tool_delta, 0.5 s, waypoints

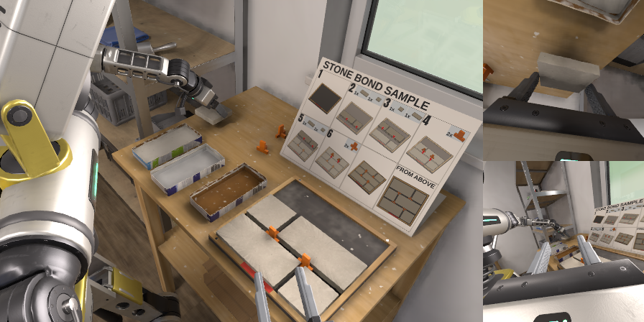R 58 502 302, -15 -16 98, 99 0 15, 52. L -91 672 1024, 41 82 40, -71 0 71, 90. Base. Camera 726, 0 66 75, 100 0 0

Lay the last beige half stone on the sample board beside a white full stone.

R500500500 L505319455501500502485 B500500500
